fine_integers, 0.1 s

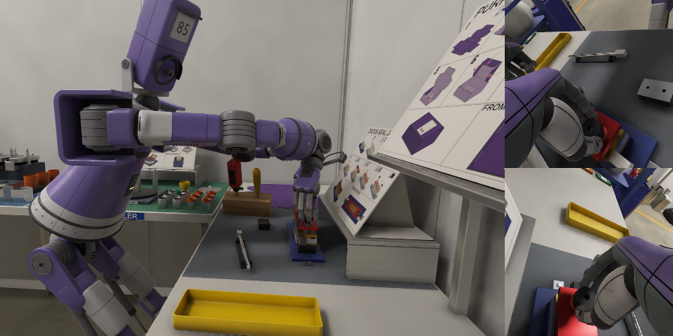R 578 -55 117, 0 0 -100, -40 -91 0, 21, tips 15 29 124, 24 65 125, 7 65 125, -10 40 64. L 578 145 116, 0 1 -100, 49 87 1, 21, tips 15 -29 124, 23 -65 125, 6 -65 124, -10 -40 60. Base. Camera 469 -887 382, -6 99 -16, 100 7 2
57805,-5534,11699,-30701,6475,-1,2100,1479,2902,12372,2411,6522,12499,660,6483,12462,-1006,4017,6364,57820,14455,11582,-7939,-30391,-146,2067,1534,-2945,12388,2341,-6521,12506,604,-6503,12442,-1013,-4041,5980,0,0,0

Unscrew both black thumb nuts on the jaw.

57794,-5677,11698,-31264,2614,4,563,1684,4899,11773,2230,5545,12200,543,5620,12140,-1008,4038,6143,57802,14430,11585,-4015,-31168,-94,515,1825,-5512,11390,2158,-5260,12120,606,-5465,12014,-1014,-4087,5844,-9,-1,-2
